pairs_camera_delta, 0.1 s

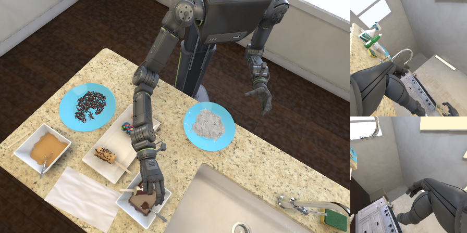R -65 253 583, -6 99 11, 47 13 -87, 50, tips 13 8 105, 20 70 106, 5 71 105, -9 34 55, -18 33 50. L 335 -59 763, -74 51 -44, -66 -68 32, 81, tips 13 10 103, 18 -89 104, 3 -89 105, -11 -90 102, -24 -88 86. Camera 870, 10 -39 -92

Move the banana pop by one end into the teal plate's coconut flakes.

R: position x=-22 y=+18 z=+31 rotation rx=+11.4 ry=-1.2 rz=+5.9 grip=-1 thumb thumb_x=+0 thumb_y=+0 thumb_z=+0 index index_x=+0 index_y=-1 index_z=+0 middle middle_x=+0 middle_y=+0 middle_z=+0 ring ring_x=+0 ring_y=+0 ring_z=+0 little little_x=+1 little_y=+0 little_z=+0 | L: position x=+0 y=+0 z=+0 rotation rx=-0.1 ry=+0.0 rz=+0.0
